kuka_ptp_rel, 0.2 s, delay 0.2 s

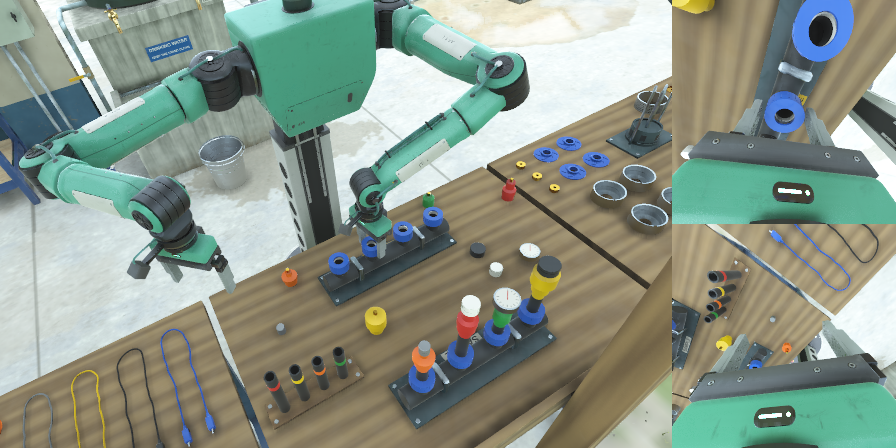R joints 72 79 -64 112 -90 99 -103, 489 -465 321, 0 0 -100, -71 -70 0, 110. L joints 89 7 -117 105 81 -64 21, 431 -53 101, 0 0 -100, -98 -18 0, 63. Torso joints 773. Base. Camera 1093 -414 983, -64 26 -72, 48 87 -11

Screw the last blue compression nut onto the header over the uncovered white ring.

R: PTP_REL {A1 -0.06, A2 0.01, A3 -0.04, A4 0.00, A5 -0.04, A6 -0.09, A7 -0.01}
L: PTP_REL {A1 -1.35, A2 0.63, A3 1.36, A4 -0.08, A5 -0.92, A6 -1.47, A7 23.85}
